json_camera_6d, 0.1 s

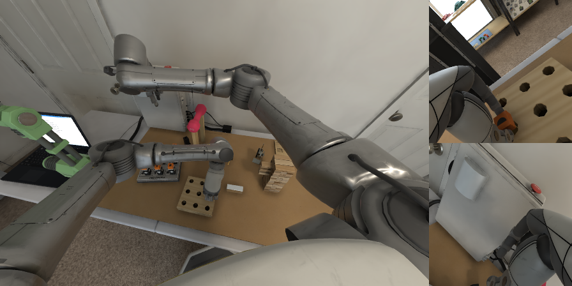R -249 -187 619, 0 67 74, -2 -74 67, 17, tips 15 27 134, 17 74 135, 7 47 80, -11 44 71. L -20 229 647, 0 67 74, 21 -73 65, 10, tips 15 -32 134, 16 -69 135, 7 -47 80, -11 -44 71. Base. Head -18 48. Camera 701, 0 -67 -75
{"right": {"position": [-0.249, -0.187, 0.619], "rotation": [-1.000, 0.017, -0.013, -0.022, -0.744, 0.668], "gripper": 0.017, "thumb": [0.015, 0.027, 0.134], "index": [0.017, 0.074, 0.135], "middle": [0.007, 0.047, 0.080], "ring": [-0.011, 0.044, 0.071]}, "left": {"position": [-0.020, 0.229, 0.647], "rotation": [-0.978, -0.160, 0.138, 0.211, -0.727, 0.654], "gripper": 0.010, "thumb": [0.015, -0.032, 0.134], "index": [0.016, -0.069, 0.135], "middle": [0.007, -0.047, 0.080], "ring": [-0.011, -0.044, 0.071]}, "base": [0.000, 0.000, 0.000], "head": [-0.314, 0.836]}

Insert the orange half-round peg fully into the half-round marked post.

{"right": {"position": [-0.249, -0.187, 0.619], "rotation": [-1.000, 0.018, -0.013, -0.022, -0.744, 0.667], "gripper": 0.017, "thumb": [0.015, 0.027, 0.134], "index": [0.017, 0.073, 0.135], "middle": [0.007, 0.047, 0.080], "ring": [-0.011, 0.043, 0.071]}, "left": {"position": [-0.020, 0.213, 0.630], "rotation": [-0.978, -0.158, 0.136, 0.208, -0.727, 0.654], "gripper": 0.000, "thumb": [0.018, -0.057, 0.125], "index": [0.021, -0.045, 0.126], "middle": [0.007, -0.047, 0.076], "ring": [-0.011, -0.044, 0.068]}, "base": [0.000, 0.000, 0.000], "head": [-0.314, 0.836]}
